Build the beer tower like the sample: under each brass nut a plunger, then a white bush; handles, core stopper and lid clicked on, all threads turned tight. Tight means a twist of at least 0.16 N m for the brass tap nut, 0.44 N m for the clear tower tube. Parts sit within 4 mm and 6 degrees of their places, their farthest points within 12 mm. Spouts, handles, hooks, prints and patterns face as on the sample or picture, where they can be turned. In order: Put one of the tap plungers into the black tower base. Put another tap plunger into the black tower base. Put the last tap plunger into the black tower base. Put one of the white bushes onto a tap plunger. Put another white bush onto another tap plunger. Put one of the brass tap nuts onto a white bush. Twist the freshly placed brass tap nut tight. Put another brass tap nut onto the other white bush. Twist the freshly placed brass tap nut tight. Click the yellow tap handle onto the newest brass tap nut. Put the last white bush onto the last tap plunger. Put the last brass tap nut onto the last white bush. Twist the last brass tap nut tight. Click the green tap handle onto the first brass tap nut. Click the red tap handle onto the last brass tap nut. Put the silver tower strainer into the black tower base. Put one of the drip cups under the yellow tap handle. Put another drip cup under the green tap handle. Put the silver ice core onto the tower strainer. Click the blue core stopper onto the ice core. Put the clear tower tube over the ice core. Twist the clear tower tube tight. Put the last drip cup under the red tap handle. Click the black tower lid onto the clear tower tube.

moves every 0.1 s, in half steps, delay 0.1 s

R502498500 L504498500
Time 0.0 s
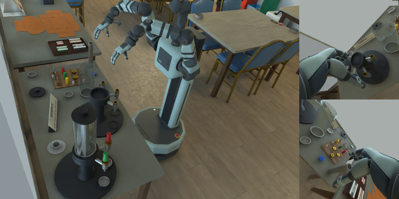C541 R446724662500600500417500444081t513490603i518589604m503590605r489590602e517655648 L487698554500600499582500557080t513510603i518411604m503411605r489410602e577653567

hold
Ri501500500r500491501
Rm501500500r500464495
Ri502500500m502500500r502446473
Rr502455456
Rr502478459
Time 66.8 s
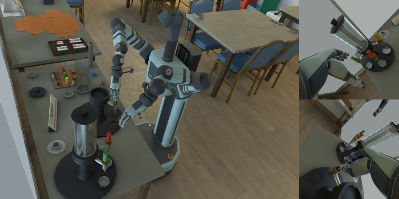C541 R488735513501600494499494400008t513530604i520549605m505551605r492537547e476672607 L512698436500600500585500553080t513510603i518411604m503411605r489410602e589664481

R500526502
R500522502
R502518504t499505499m500495498
R502512504t500502500m500498500
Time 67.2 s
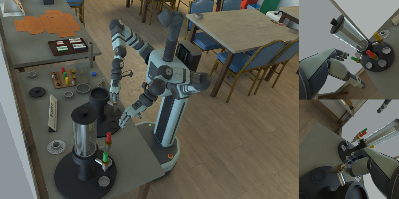C541 R488741512501600494499494400008t512530604i520549605m505551605r492537547e475674606 L511698436500600500585500553080t513510603i518411604m503411605r489410602e589664481

Rt500499500i500501500m500501500
hold
Ri500502500m500501499
Rt500499500m500501500
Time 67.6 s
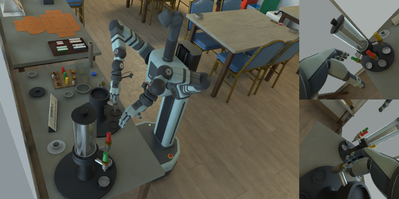C541 R488742513501600494499494400011t512528604i520550605m505553606r492537547e475674606 L511698436500600500585500553080t513510603i518411604m503411605r489410602e589664481

Rt500497500i500503500m500503500
Rt500494500i500506500m500506500r500499502
Rm500504500r500498505
Rr500498506
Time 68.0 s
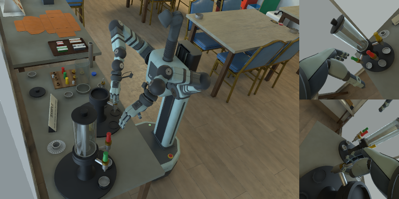C541 R488742513501600494499494400018t512525604i520554605m505557605r492536548e475674606 L511698436500600500585500553080t513510603i518411604m503411605r489410602e589664481

Rt500498500m501499500r500498505
Rr500499504
hold
hold
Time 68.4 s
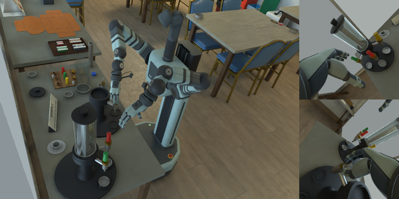C541 R488742513501600494499494400022t512522604i520557605m506557605r492534555e475674606 L511698436500600500585500553080t513510603i518411604m503411605r489410602e589664481

R502480502
R502460502t500498500i500502500m500502500
R500448504
R496452506498502500500
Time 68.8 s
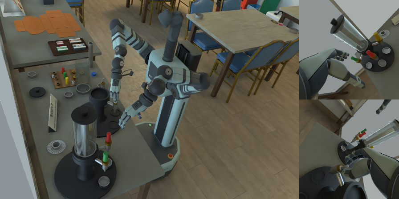C541 R488735513501600494499494400025t512521604i520558605m506558605r492534555e477671607 L511698436500600500585500553080t513510603i518411604m503411605r489410602e589664481

R475466514500510500500
R450480524500518500500
R425492536500526500500
R406496546500532500500e485510539
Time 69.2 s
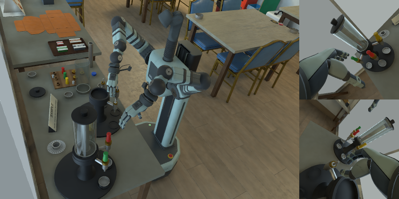C541 R479730517501600494487494401026t512520604i520559605m506559605r492534555e477669613 L512698436500600500585500553080t513510603i518411604m503411605r489410602e589664481

R399502554502532500500e483514541
R401506556502530500500
R401508558502528500500
R403508558500528500500
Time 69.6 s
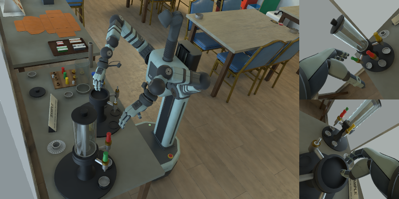C541 R458732528500600495465495406026t512520604i520559605m506559605r492534555e474672622 L511698436500600500585500553080t513510603i518411604m503411605r489410602e589664481

R403512560500528500500
R405514560502526500500
R406516562502526500500
R406518564502528500500e486524527
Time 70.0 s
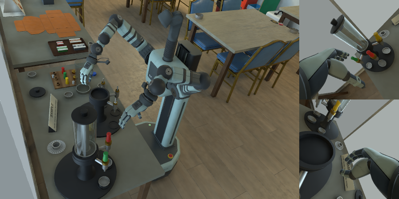C541 R437735541499600496448496415026t512520604i520559605m506559605r492534555e472675629 L511698436500600500585500553080t513510603i518411604m503411605r489410602e589664481

R410520565500528500500
R412522567500526500500
R412522569500526502500
R414524569502528500500
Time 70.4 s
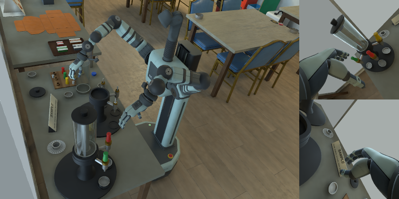C541 R418740555499600497432497427026t512520604i520559605m506559605r492534555e469680634 L511698436500600500585500553080t513510603i518411604m503411605r489410602e589664481

R416528569502528500500
R418530571502528500500
R420532574500528500500
R421534576500528500500
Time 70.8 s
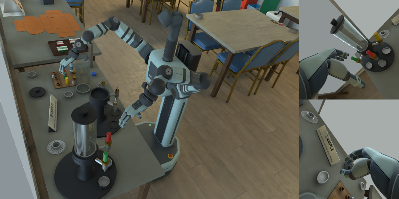C541 R401746569499600498419498442026t512520604i520559605m506559605r492534555e467684636 L511698436500600500585500553080t513510603i518411604m503411605r489410602e589664481

R423536576500528500500e482534500
R428538574500528500500e480536496
R429542576500528500500e481536490
R431544579502530500500e483538487
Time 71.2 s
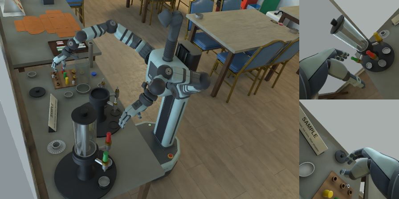C541 R385754585499600498409498459026t512520604i520559605m506559605r492534555e463691636 L511698436500600500585500553080t513510603i518411604m503411605r489410602e589664481

R435550579502530500500
R441554577500530500500
R445560578500532498500
R449566576500534498500
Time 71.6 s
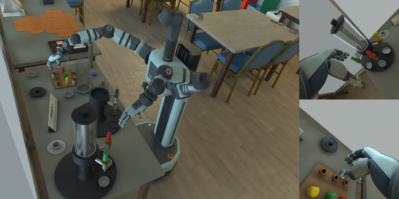C541 R372766602500600499402500481026t512520604i520559605m506559605r492534555e460700633 L511698436500600500585500553080t513510603i518411604m503411605r489410602e589664481

R458576567500532500500
R469580556500530500500
R483572537502520500500
R495556518
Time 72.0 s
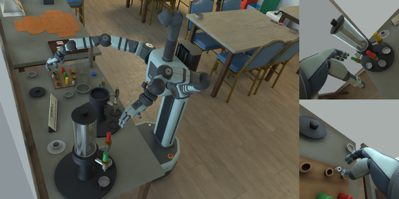C541 R365782614501600500400501501026t512520604i520559605m506559605r492534555e457714625 L511698436500600500585500553080t513510603i518411604m503411605r489410602e590664481

R502530504
hold
hold
hold
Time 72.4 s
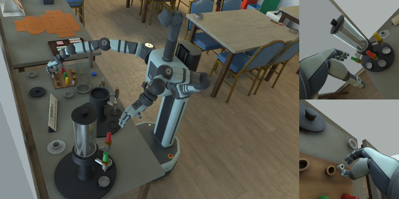C541 R365786614500600500400500501026t512520604i520559605m506559605r492534555e457717625 L511698436500600500585500553080t513510603i518411604m503411605r489410602e590664481

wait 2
R506498499
hold
R506496501
hold
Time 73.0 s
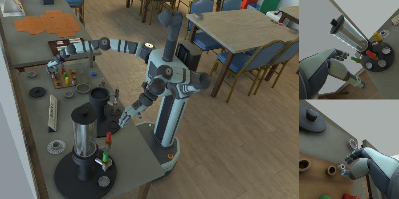C541 R365786614500600500400500501026t512520604i520559605m506559605r492534555e457717625 L511698436500600500585500553080t513510603i518411604m503411605r489410602e590664481

R504498500
hold
R502504500
R502512502
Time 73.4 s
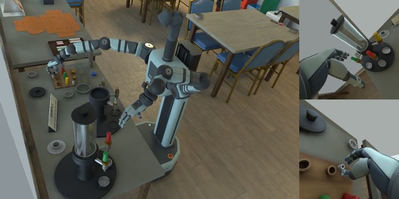C541 R365786614500600500400500501026t512520604i520559605m506559605r492534555e457717625 L511698436500600500585500553080t513510603i518411604m503411605r489410602e589664481

R500520504
R500522502
R502520500
R504510500
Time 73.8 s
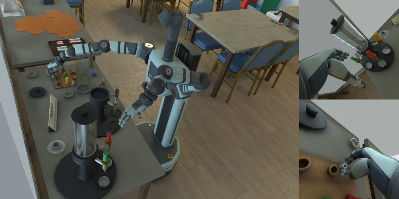C541 R364790614500600500400500501026t512520604i520559605m506559605r492534555e456721623 L511698436500600500585500553080t513510603i518411604m503411605r489410602e589664481

hold
hold
Rt500503500i500498500m500497500
Rt500505500i500496500m500495500
R504500502m500495500
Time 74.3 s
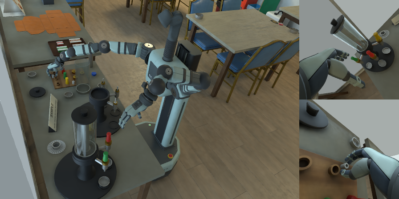C541 R365791614500600500400500501024t512521604i520558605m506557605r492534555e456722623 L511698436500600500585500553080t513510603i518411604m503411605r489410602e590664481

Rt500504500i500496500m500495500
Rt500504500i500496500m500495500
Rt500504500i500496500m500495500
Rt500504500i500496500m500496500
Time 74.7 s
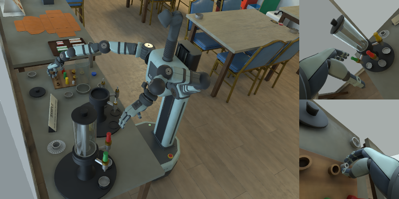C541 R365791614500600500400500501013t512526604i520553605m506551606r492534555e456722623 L511698436500600500585500553080t513510603i518411604m503411605r489410602e590664481

Rt500499500i500496500m500499499
R504498500t500503499i499500500m500497499
Rt501507498i499499499m499496498r500500499
Rt501512496i499497498m499494497r500500497
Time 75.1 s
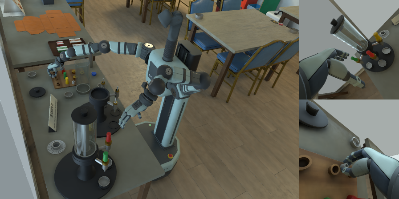C541 R365791614500600500400500501011t512526605i520550605m506550606r492534555e456722623 L511698436500600500585500553080t513510603i518411604m503411605r489410602e590664481

hold
hold
Rt500506499i500498500m500495499r500500498
Rr500500498
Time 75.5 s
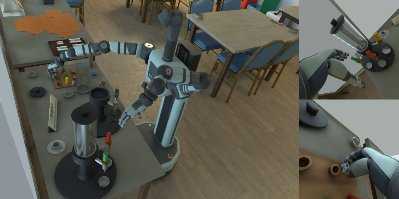C541 R365791614500600500400500501009t513529604i519550604m505550605r492534552e456722623 L511698436500600500585500553080t513510603i518411604m503411605r489410602e590664481

Rm500495498r500500498
Rt500507498r500500498
R504490500
R504474500
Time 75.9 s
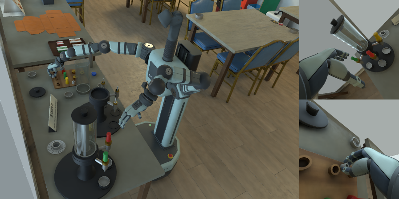C541 R365791614500600500400500501009t513528605i520550605m505550605r492534550e456721623 L511698436500600500585500553080t513510603i518411604m503411605r489410602e590664481

R504452494498498500500r500501498
R510430475500490500500
R520416454500480500500
R532414434500472500500
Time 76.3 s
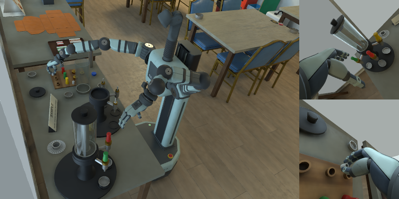C541 R365780610500600500400500496009t513528604i520550605m505550605r492535548e457711626 L511698436500600500585500553080t513510603i518411604m503411605r489410602e590664481

R540422427500470500500t499507498r500501499
R549426422500470500500e513446511
R557432422500470500500e513452511
R565434423500470500500e515454513
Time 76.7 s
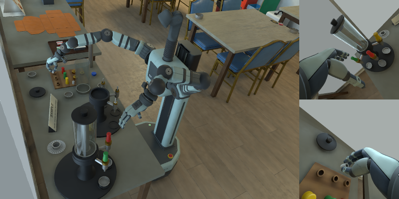C541 R374765595500600500403500476009t513528604i520550605m505550605r492536547e460698629 L511698436500600500585500553080t513510603i518411604m503411605r489410602e589664481

R570438428500470500500e517454511
R576442430500472500500
R580446434500472500500
R586446437500470500500
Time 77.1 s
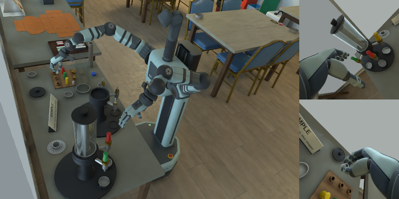C541 R388752579500600500410500456009t512528604i520550605m505550605r492536547e464688633 L511698436500600500585500553080t513510603i518411604m503411605r489410602e589664481

R591450443500470500500
R597454450500472500500
R598456454498472498500
R602458458498472498500
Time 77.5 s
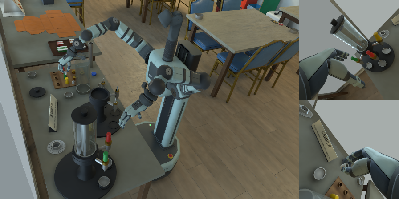C541 R407743567499600500421500438009t512528604i520550605m505550605r492536547e469681637 L511698436500600500585500553080t513510603i518411604m503411605r489410602e589664481

R605462463500472500500e517480515
R607464467500472500500
R609466473500472498500
R612468477500472498500t499507498
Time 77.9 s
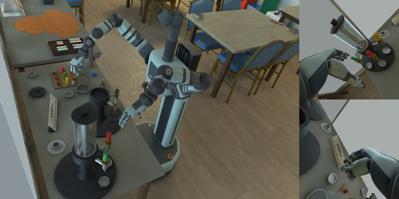C541 R428735559500600500436499423009t512528604i520550605m505550605r492536547e473676641 L511698436500600500585500553080t513510603i518411604m503411605r489410602e589664481

R614472483500472500500t499508497
R613476487500472500500
R609480493500472500500
R595484498500472500500t500509497i499497498m500493497
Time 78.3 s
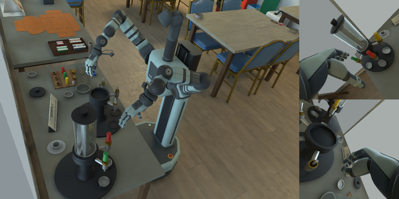C541 R452729555500600500453500412009t512528604i520550605m505550606r492536547e478672644 L511698436500600500585500553080t513510603i518411604m503411605r489410602e589664481

R570494502500478498500t500510497e503502510
R538508501500488498500t500508498i500498499m500494498
R514516501t500506498i500499500m500495498
R504510502
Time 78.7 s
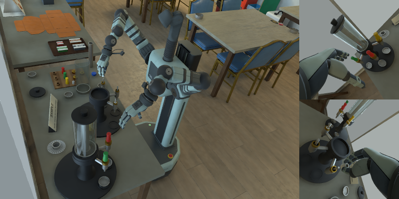C541 R464729555500600500464500407009t512528604i519549604m505550606r492536547e478672646 L511698436500600500585500553080t513510603i518411604m503411605r489410602e589664481

R502502502
hold
hold
hold
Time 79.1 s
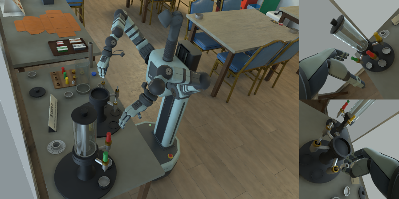C541 R464730555500600500464500407009t512528604i519550604m506550606r492536547e478673646 L511698436500600500585500553080t513510603i518411604m503411605r489410602e589664481

hold
R498502502
hold
hold
hold
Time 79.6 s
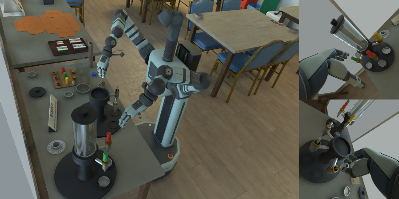C541 R464730555500600500464500407009t512528604i519550604m506550606r492536547e478673646 L511698436500600500585500553080t513510603i518411604m503411605r489410602e589664481

R504502502498500506500
R506506502493500511500
R506506502
R502506504498500504500
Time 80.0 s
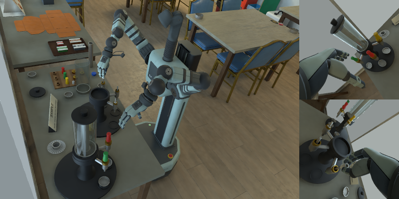C541 R464731554495600497464496407009t512528604i519550604m506550606r492536547e478673647 L511698436500600500585500553080t513510603i518411604m503411605r489410602e589664481

R500506502
R500508502t501507499m499494498
R502508502
R502508502
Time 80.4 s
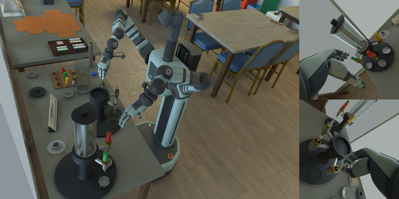C541 R464733555495600497464495407009t512528604i519550604m505550606r492536547e478674647 L511698436500600500585500553080t513510603i518411604m503411605r489410602e589664481

R502504502 L502498502
hold
hold
R502514502
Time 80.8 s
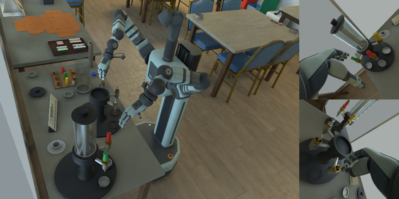C541 R464734555495600497464495407009t513528605i519550605m505550606r492536547e477674647 L511698436500600500585500553080t513510603i518411604m503411605r489410602e589664481

R502528500502500502500
R502530500
R502524500
R502522502
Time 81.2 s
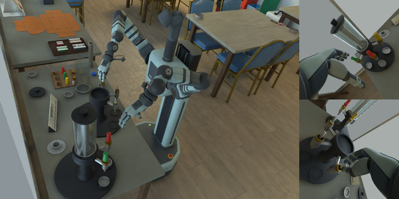C541 R464739554494600498464496407009t513528605i519550605m505550606r492536547e476675645 L511698436500600500585500553080t513510603i518411604m503411605r489410602e589664481

R502520504t500505498i500499500m500496498
R500512504500500500500t500502499m500499499
Rt500499500i500501500m500501500
hold
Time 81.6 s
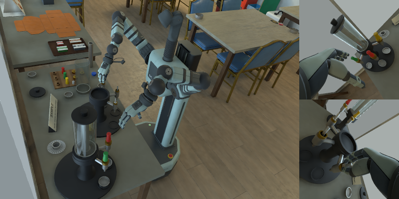C541 R464742555494600498464496407010t513528604i520550605m505551606r492536547e475676645 L511698436500600500585500553080t513510603i518411604m503411605r489410602e589664481

R502500500t500499500i500501500m500501500
Rt500499500i500502500m500501500
Rt500497500i500503500m500504500
Rt500494500i500506500m500508500r500499502
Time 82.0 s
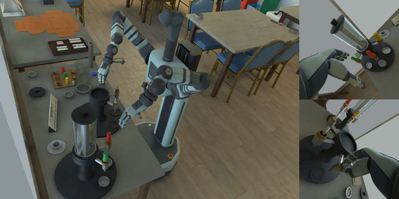C541 R464742554494600498464496407013t512526605i520552605m505551605r492536547e475676645 L511698436500600500585500553080t513510603i518411604m503411605r489410602e589664481

Rt500495500m500509500r500499504
Rt500497500m500506500r500498506
Rm500501500r500499505
Rm500498500r500500504
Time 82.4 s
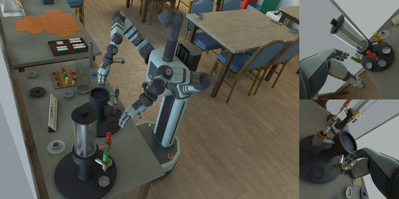C541 R464742554494600498464496407025t512521605i520557605m505560605r492534552e475676645 L511698436500600500585500553080t513510603i518411604m503411605r489410602e589664481

Rr500500503
Ri500500501
Rt500501500
R502496502
R502480502
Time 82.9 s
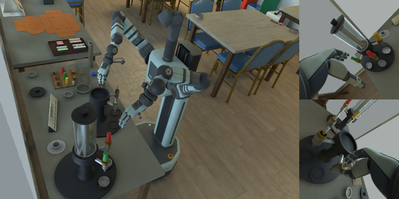C541 R464742554494600498464496407023t512521605i520557606m505558605r492534555e475676645 L511698436500600500585500553080t513510603i518411604m503411605r489410602e589664481

R502464502
R502454502
R499454506t500499500i500501500m500501500
R489464517500502500500t500495500i500505500m500504500
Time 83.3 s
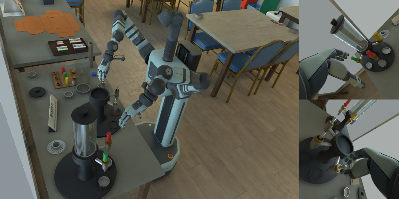C541 R464734555494600498464496407023t512522605i520557606m505558605r492534555e478673646 L511698436500600500585500553080t513510603i518411604m503411605r489410602e589664481

R475476534500504500500t500492500i500508500m500508500
R457484559500506498500t500490500i500510500m500509500e504526548
R445486576500506498500m500507500e503538558
R439492583500506500500
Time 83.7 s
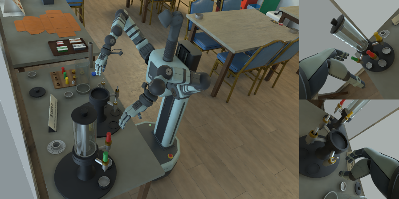C541 R456730565495600498461496408041t512513605i520567606m505567606r492534555e479678656 L511698436500600500585500553080t513510603i518411604m503411605r489410602e589664481

R441498583500506500500
R452500566502506500500
R466500547
R482500525
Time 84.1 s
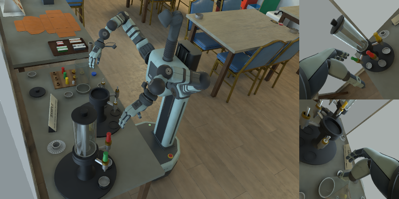C541 R446730579495600499458497409044t512511605i520568606m505568606r492534555e481684665 L511698436500600500585500553080t513510603i518411604m503411605r489410602e589664481

hold
hold
hold
hold
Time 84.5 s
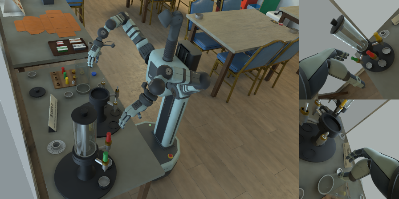C541 R445730580495600499458497409044t512511605i520568606m505568606r492534555e481685666 L511698436500600500585500553080t513510603i518411604m503411605r489410602e589664481

hold
R504498500
hold
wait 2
B497503500
